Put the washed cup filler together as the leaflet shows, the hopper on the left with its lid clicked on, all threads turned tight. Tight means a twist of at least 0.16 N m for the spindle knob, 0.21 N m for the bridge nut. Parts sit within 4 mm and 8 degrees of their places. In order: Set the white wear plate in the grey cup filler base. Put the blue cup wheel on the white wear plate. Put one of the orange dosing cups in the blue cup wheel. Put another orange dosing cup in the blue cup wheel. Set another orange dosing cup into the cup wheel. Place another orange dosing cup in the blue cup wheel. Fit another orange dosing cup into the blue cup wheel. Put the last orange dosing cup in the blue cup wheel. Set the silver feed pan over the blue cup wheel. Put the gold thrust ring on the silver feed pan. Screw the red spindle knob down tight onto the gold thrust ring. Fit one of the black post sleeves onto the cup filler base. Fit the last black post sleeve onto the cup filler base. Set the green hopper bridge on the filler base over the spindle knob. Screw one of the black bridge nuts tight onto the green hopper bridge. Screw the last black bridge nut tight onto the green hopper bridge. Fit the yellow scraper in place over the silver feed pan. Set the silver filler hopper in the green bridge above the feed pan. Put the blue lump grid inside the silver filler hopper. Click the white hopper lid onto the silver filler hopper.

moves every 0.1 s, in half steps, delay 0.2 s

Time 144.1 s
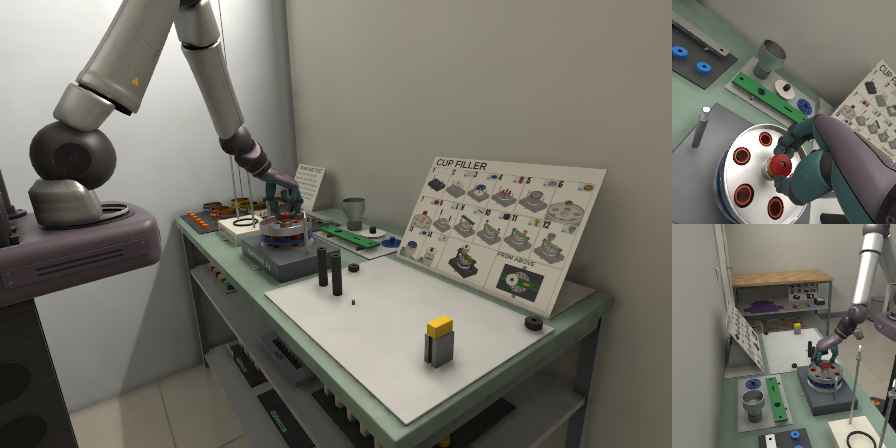C515 R464557502500600500591500541022t508528623i525563625m507567625r490541557l479540552e435434436

Rt517526491m499487495
R496498501499514499500t517525491m500490495
Rt518524492m500490496
R496498501500502500500t519523492
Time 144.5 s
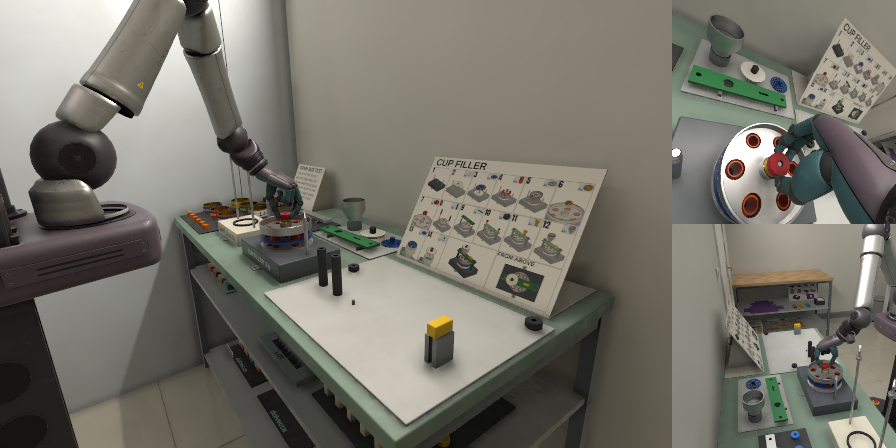C515 R464557501500600500600500507021t508529623i524566625m505564625r490542556l478541551e435436441

Rt517524491i498485495m500493497
Rt508512497i499492498m500497499
R497496508t499500500i500499500m500501500
R497486508t499498500i500502500m500503500
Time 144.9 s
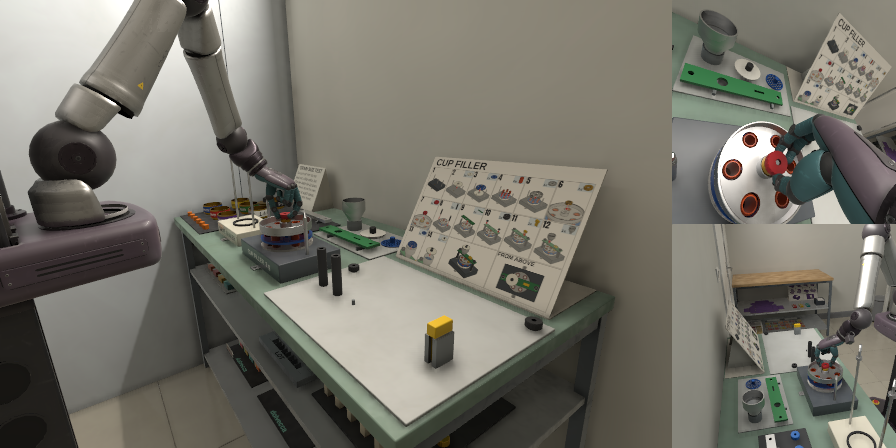C515 R464557500501600499600499504020t511529624i524567625m505561624r490543556l478542551e435436442

R496470507t500496500i500504500m500505500
R503450492501496501500t502489500i500510500m500511501r500499502l500499501
R515436466500490500500t504490500m501511500r500499504l500498505
R533436436500484500500t504494501i500503500m501508501l500499504
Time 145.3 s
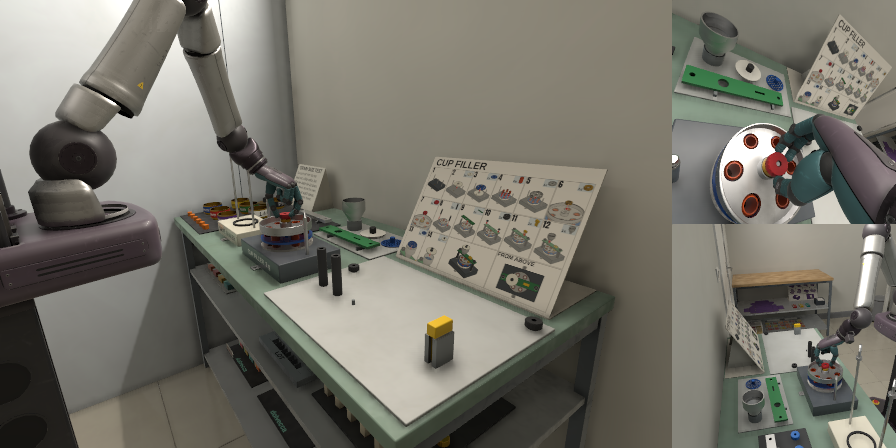C515 R464556501500600500600500504025t509526624i524569626m505565624r490543556l478542551e434436441

R547444409500476500500m501502501r500499506l500499503
R558460390500474500500t502501500l501499504
R563476380500470500500m500499500r500499505l501499504
R564492376500470500500r500500502l501500504e467476427
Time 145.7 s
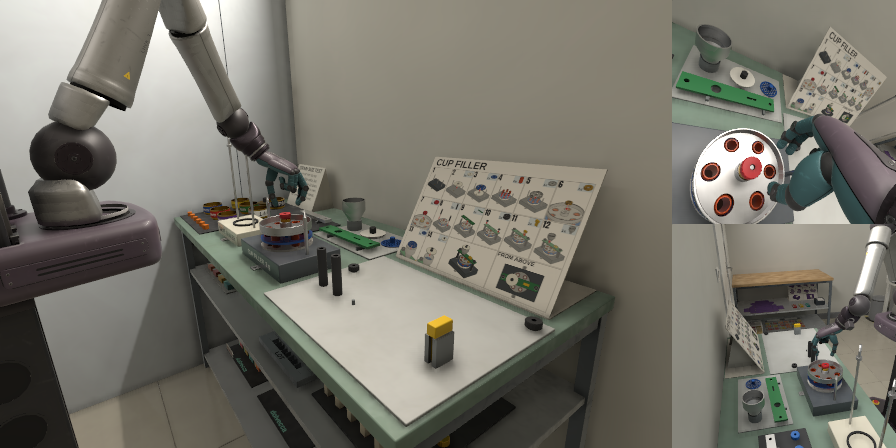C515 R468546494500600500599500512044t513517625i524576626m506576625r490541561l478540555e428429430

R566506375500470500500r500500502l500500502
R562520379500470500500
R557538386500472500500
R548556400499476501500
